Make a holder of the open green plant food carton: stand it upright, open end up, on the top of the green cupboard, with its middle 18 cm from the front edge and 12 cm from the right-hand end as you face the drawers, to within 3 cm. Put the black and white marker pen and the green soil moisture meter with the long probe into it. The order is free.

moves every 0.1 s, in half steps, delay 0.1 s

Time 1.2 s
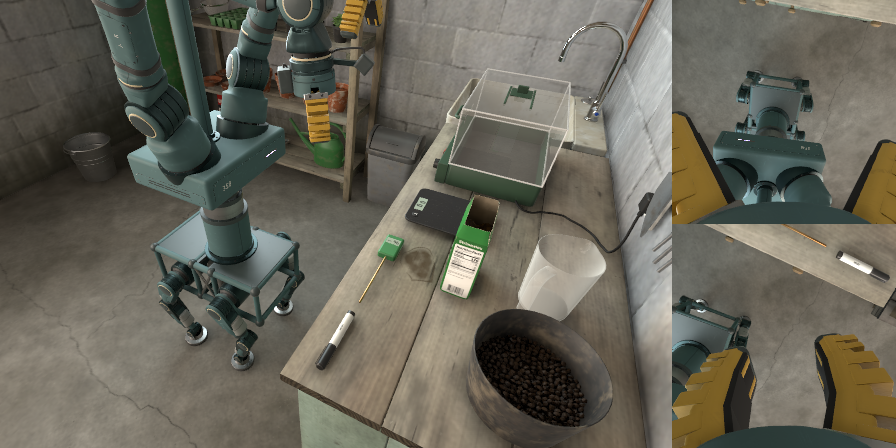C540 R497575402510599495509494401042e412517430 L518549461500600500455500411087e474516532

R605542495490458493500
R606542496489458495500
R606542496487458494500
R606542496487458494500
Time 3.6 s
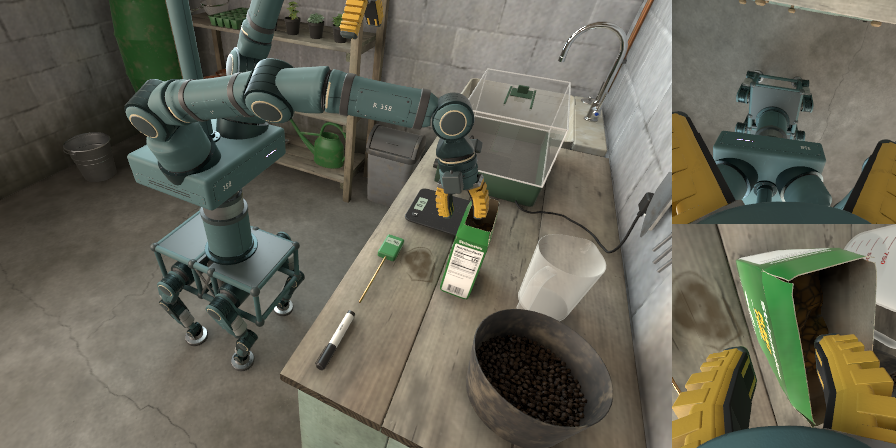C540 R571617399529594485583467456042e475570430 L518549461500600500455500411087e474516532

R504530497
R501514498
R501506498
hold
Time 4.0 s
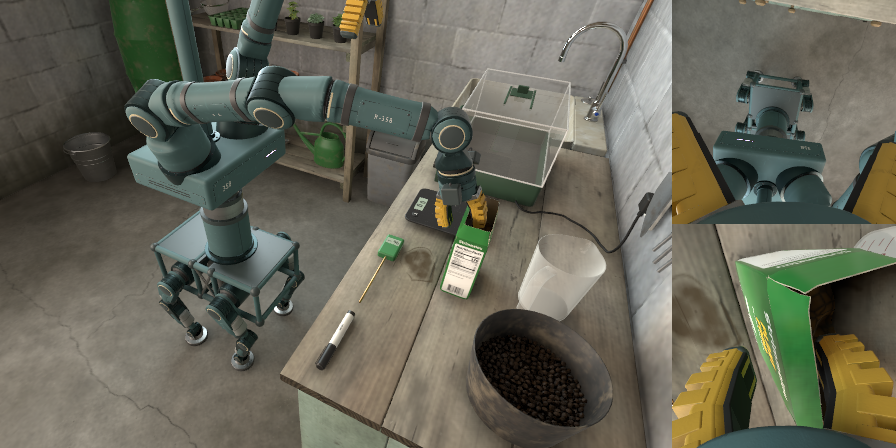C540 R571623398530594485583467456042e476573429 L518549461500600500455500411087e474516532

hold
R500500500500500500460
R500500500500500500460
R500500500500500500460
hold
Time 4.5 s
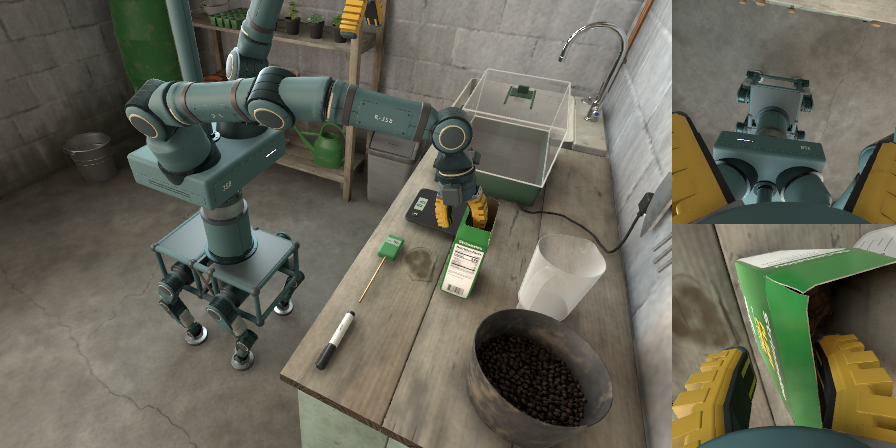C540 R571623398530594485583467456041e476574429 L518549461500600500455500411087e474516532

R499500502500500500476
hold
R502496501500500500500
R500484500
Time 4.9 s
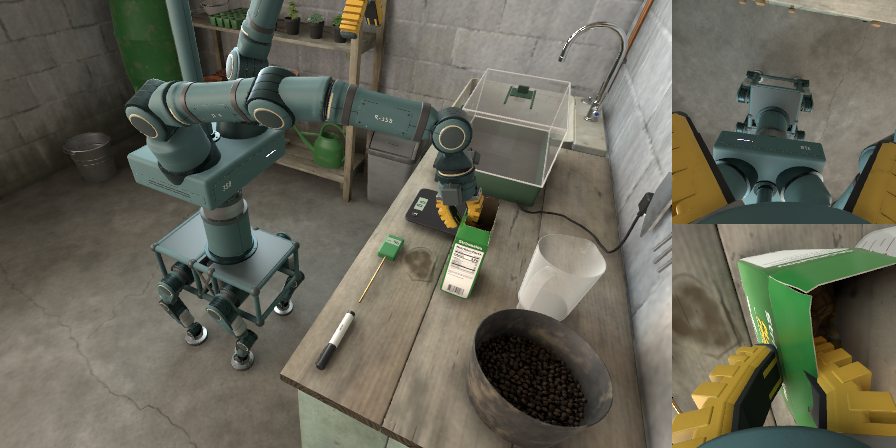C540 R571623398529595485584467456005e476574429 L518549461500600500455500411087e474516532

R495470497
R482456482
R465450463
R449458444499504497500
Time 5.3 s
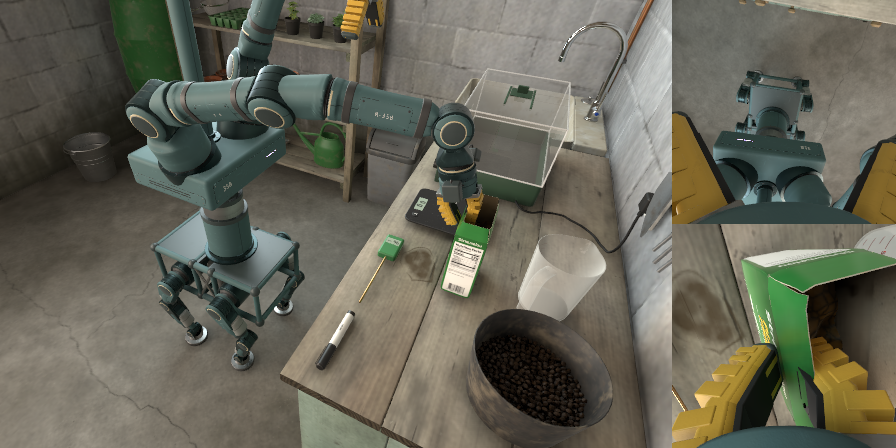C540 R570620398528595486584469456004e475571429 L518549461500600500455500411087e474516532

R445476436
R443488430498506499500
R444494431498506499500
R443490430499506497500
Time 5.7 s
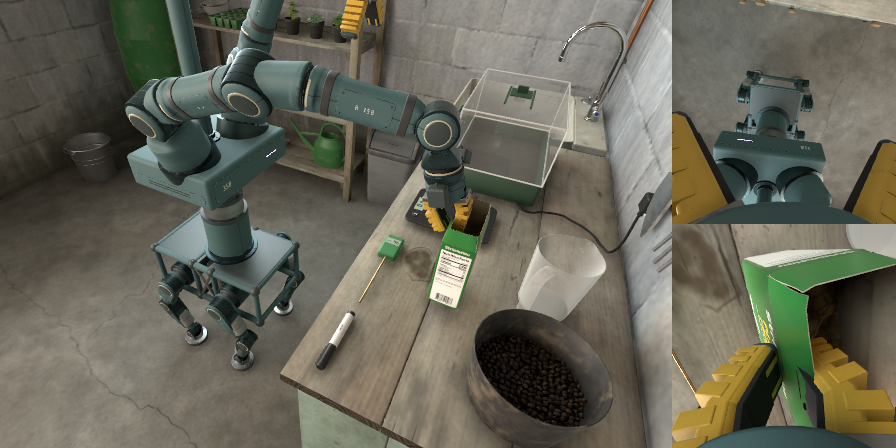C540 R561616387528595485583469454004e466563420 L518549461500600500455500411087e474516532

R444492433497506496500
R444492433
R444492433498504499500
R441492429498506499500
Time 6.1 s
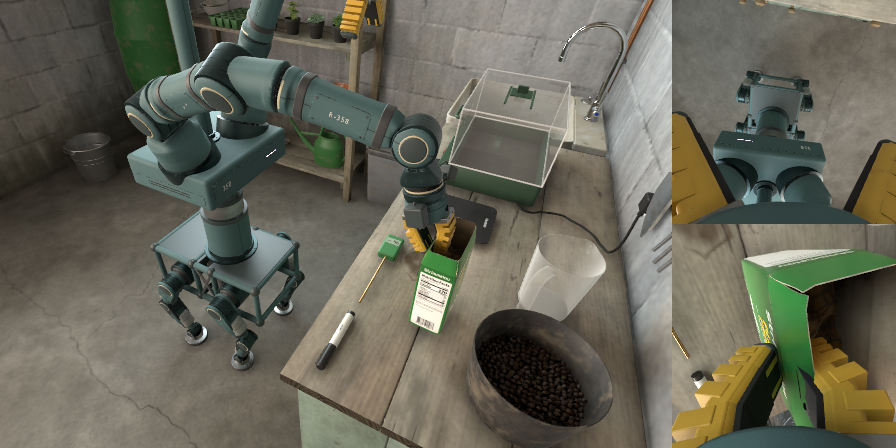C540 R548616371527595483581468451004e458559413 L518549461500600500455500411087e474516532

R443494430498508499500
R443492430
R445494434499504497500
R454504440499504497500
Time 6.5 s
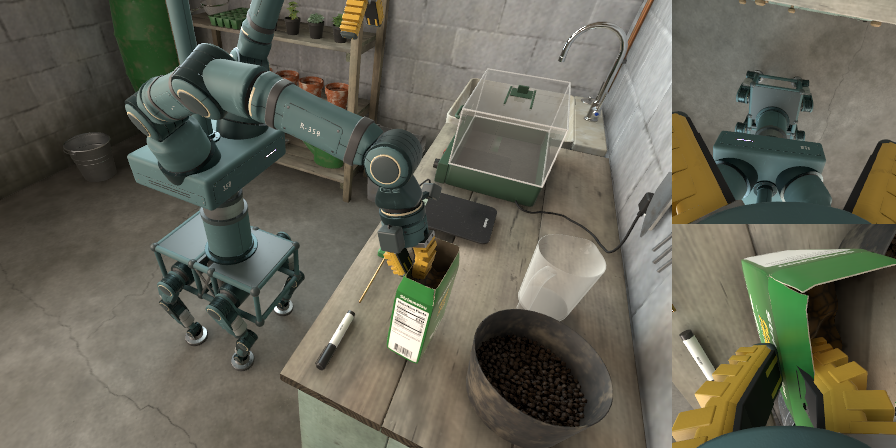C540 R536616356526595483579469448004e451559406 L518549461500600500455500411087e474516532

R465514452
R483520472498502499500
R494520486
R502516496
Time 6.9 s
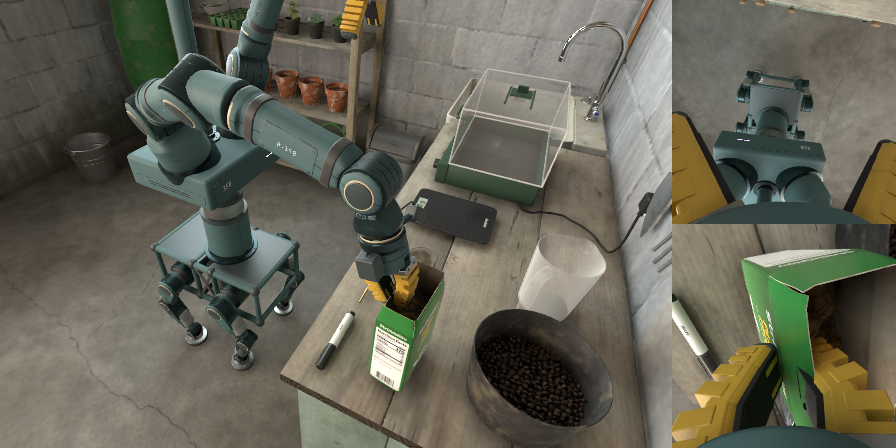C540 R529620345526595483578469446004e447562402 L518549461500600500455500411087e474516532

R501508498
R500500500
R500500500
hold
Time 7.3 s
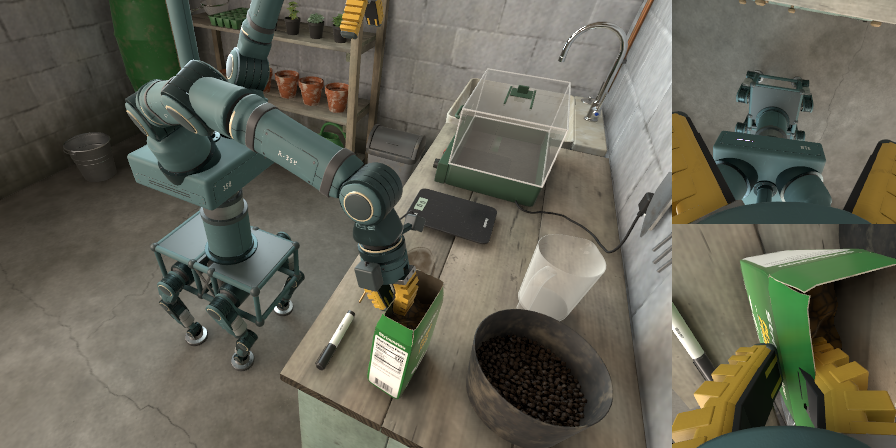C540 R529622345526595482578469446004e448563402 L518549461500600500455500411087e474516532

hold
R499494502
hold
hold
